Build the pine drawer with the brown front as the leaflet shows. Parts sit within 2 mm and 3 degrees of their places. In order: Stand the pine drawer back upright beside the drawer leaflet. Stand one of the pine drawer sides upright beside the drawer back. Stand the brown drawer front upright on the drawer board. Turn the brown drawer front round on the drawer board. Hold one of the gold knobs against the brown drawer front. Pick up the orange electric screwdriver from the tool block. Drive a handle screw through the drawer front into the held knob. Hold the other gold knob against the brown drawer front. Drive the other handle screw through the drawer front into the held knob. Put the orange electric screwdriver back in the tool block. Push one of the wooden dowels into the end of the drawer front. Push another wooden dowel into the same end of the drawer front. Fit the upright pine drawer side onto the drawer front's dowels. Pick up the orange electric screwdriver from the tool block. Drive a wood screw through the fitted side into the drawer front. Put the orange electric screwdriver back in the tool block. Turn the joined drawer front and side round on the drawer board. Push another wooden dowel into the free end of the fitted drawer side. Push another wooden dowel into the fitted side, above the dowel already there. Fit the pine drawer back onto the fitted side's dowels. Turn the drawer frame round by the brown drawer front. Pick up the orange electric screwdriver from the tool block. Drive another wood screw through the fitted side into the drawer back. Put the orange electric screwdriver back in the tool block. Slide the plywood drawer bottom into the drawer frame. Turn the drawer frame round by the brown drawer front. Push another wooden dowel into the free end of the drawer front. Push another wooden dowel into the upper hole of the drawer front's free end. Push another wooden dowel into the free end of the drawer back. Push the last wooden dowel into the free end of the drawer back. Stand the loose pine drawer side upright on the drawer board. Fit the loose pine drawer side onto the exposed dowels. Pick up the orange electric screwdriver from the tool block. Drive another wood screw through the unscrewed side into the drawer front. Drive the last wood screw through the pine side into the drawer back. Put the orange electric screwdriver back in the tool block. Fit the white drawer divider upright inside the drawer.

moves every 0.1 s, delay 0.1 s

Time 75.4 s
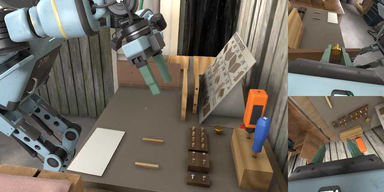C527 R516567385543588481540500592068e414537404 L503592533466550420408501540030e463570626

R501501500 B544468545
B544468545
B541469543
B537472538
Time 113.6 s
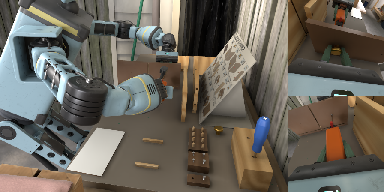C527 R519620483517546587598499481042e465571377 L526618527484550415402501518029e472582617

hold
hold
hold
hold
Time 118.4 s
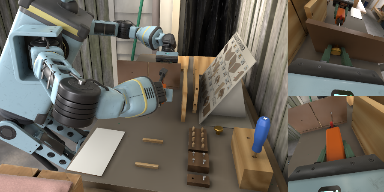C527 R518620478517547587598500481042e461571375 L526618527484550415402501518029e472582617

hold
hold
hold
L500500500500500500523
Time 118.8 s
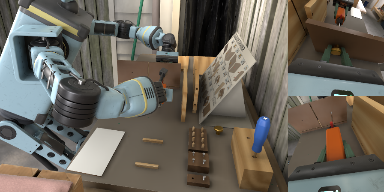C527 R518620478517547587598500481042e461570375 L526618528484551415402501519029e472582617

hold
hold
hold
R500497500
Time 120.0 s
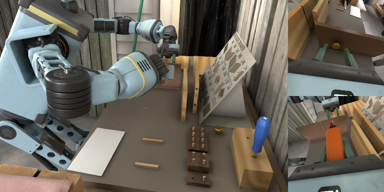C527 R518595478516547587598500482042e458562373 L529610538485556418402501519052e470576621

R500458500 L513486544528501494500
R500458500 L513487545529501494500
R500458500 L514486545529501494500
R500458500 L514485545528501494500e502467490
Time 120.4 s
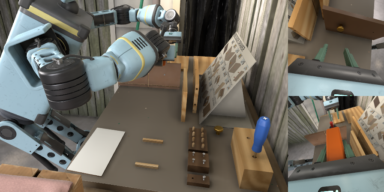C527 R518577477517547587598500481042e457557373 L534604557490583445402502520052e470560621

R500458500 L514484546529502494500e502468488
R499461500 L514484546529502493500e500471489
R500476500 L513484546529501493500e501475489
R500489501 L514482546528501494500e500479489
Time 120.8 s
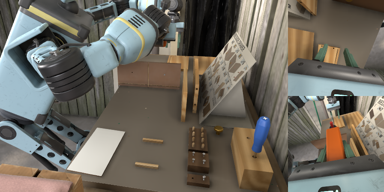C527 R518560477517547587598500481042e459552375 L540597577498599484403502523052e471547617

L514482546528501494500e501480488
L514481546529501494500
L514479546529501493500
L513481543527501494500
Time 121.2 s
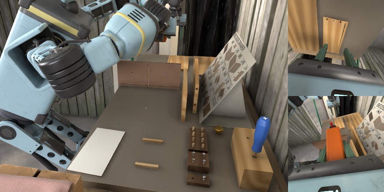C527 R518557478517547587598500481042e459551375 L546589597507596525403501525052e471539612

L508489526517501497500
L503497509
hold
hold
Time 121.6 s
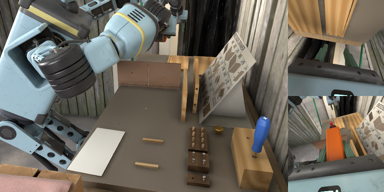C527 R518558478517547587598500481042e459551375 L550583609513586549403500526052e471536610

hold
hold
hold
L500501499
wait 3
B500499498
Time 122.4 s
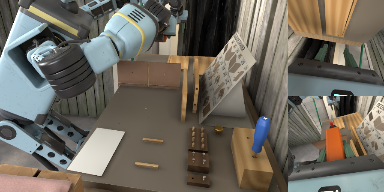C527 R518558478517547587598500481042e459551375 L550584609513587548403500526052e471536610

B500496492
B499490482
B499485473
B499480464
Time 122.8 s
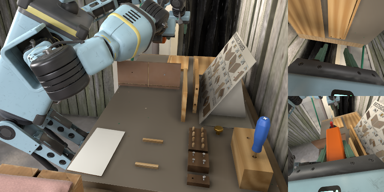C527 R517558471520547586597500478042e456551372 L554584601514587548404500530052e474536606

B499476456
R500500499 B498472450
B497469444
B497467439
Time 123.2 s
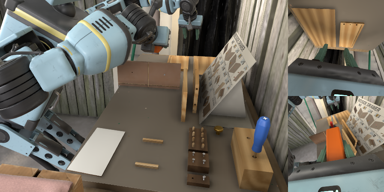C527 R511558443531547583593500465042e439551355 L565584567521587545409500542052e486536585

B497465435
L500500500500500499500 B497463433
B496463432
L499499500 B496463432
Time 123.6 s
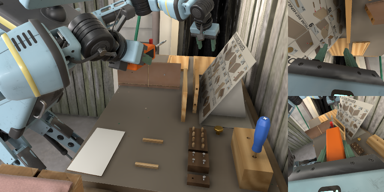C527 R496558406547547575585500447042e409552334 L574584516530586541419500559052e499536551

B496464434
B497466438
B497468442
B498471447
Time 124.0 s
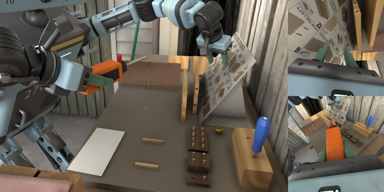C527 R474558372561546565573500432042e374552318 L572584466537586534432500574052e506536514

B498475453
B499479461
B499484469
B499488478
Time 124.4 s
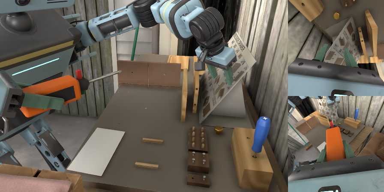C527 R456558352569546556563500422042e347552312 L565583432541586529443500582052e506536486

B500493488
hold
R501499501 L501501501
hold
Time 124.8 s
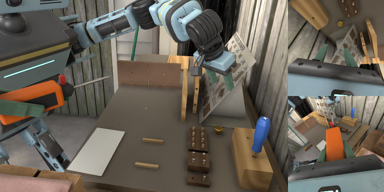C527 R451558347570546554561500421042e339552310 L562584424542586528445500584052e505536478

hold
hold
hold
hold
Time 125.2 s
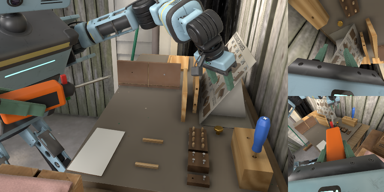C527 R451558348570547554561500421042e339551310 L563584424542586527445500584052e505536478

L501518502
L501536503
L502545504
L502543503500499501500e505517502
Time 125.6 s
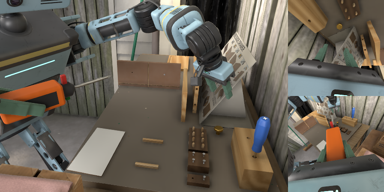C527 R451558348570547554561500421042e339551310 L563594425542586527445500584052e506540479

L502542504e505517499
L502542503e504518501
L502543504e505520499
L502540504499499500500e504519500
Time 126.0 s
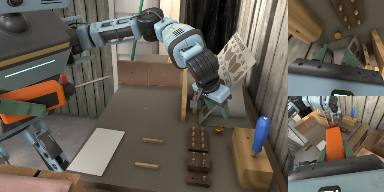C527 R451558348570547554561500421042e339551310 L564612427541587528445500583052e509547479

L501524502
L500509501500500500500
hold
hold
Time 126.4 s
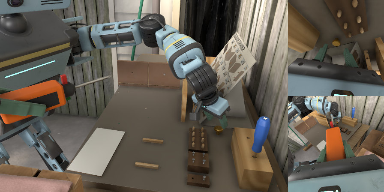C527 R452558348570547554561500421042e339552310 L564621427541587528444500583052e510553479

hold
hold
L500499500
L501498500
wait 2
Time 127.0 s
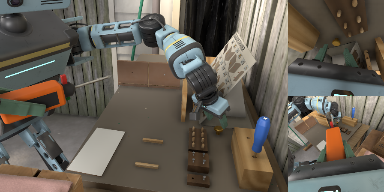C527 R452558348570547554561500421042e339552310 L564621427541587528444500583052e510553479

hold
L503510503
L506520505
L507523506
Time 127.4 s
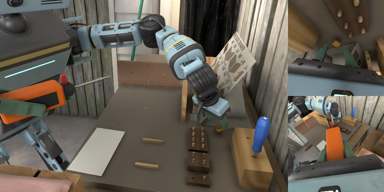C527 R451558348570547554561500421042e339552310 L565623428541587528444500583052e510553479

L506520505
L506516505
L505512504
L503506502
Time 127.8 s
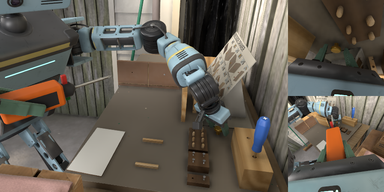C527 R452558348570547554561500421042e339552310 L568631430541587528444500583052e511559479

hold
hold
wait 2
L500500500500500500460
L500500500500500500460
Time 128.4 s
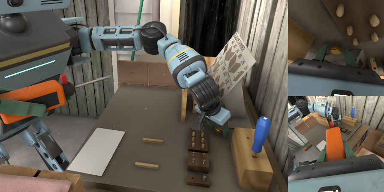C527 R452558348570547554561500421042e339552310 L569632431541587528444500583052e511560479

L500500500500500500460
L500500500500500500467
R497498498 L499498500
R484489487 L496488498e499491502
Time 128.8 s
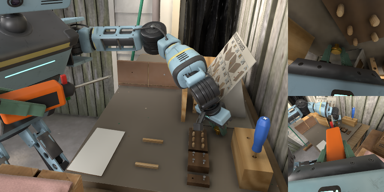C527 R452558348570547554561500421042e339552310 L569632431541587528444500583029e511560479

R470478475 L493475497499500500500
R464472468496498499500 L490467497497499502500
R468474466491496498500 L488465499495498504500e499481513
R482478469485493497500e502498500 L486465502492496506500e499479520
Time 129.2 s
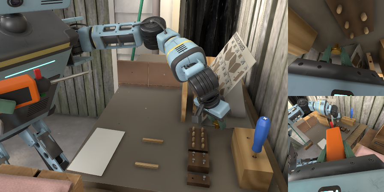C527 R441550339570547553562498421042e332554312 L566623429540588526444501583029e510555481

R494484473481491496500e515496496 L483464505489495508500e499481525
R504490478479490496500 L481464507487494510500e498484531
R510492482478490496500 L480463507486494511500
R512494484478490496500 L476467508486494511500
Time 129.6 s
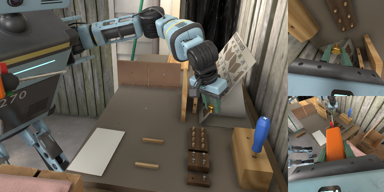C527 R437543327566557548570476433042e336552311 L559608431529595515438507578029e510547492

R513495484479490496500 L472471510486493512500
R513494484479491495500 L467477513485492514500
R512494484479491495500 L463484515485492515500
R512493484479490496500 L461492516486493515500e492506541
